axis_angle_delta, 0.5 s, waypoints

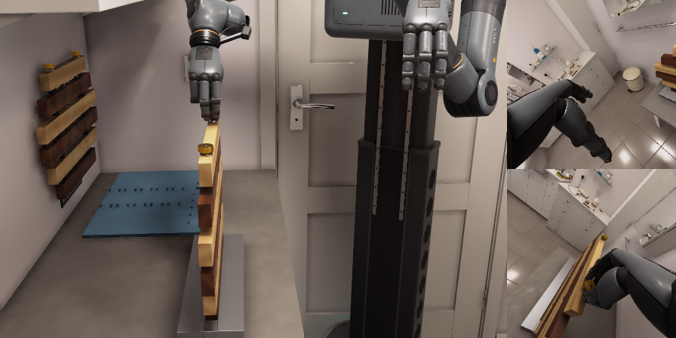R 508 -205 355, 1 0 -100, 85 52 0, 19, tips 17 29 124, 25 65 125, 6 65 125, -13 40 66. L 509 216 464, 0 0 -100, -94 -33 0, 96, tips 17 13 122, 29 -106 123, 6 -107 125, -18 -107 121. Camera 1424 490 627, -79 -51 -33, -54 84 -2

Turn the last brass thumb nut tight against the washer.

right position: 0.1 0.0 0.0; rotation: 0.01 0.02 -1.00 37.7; gripper: 0.3; thumb: 0.1 1.5 -0.4; index: -0.1 -0.7 -0.2; middle: 0.0 -0.7 -0.3; ring: 0.0 0.0 -0.6
left position: 0.0 0.0 0.0
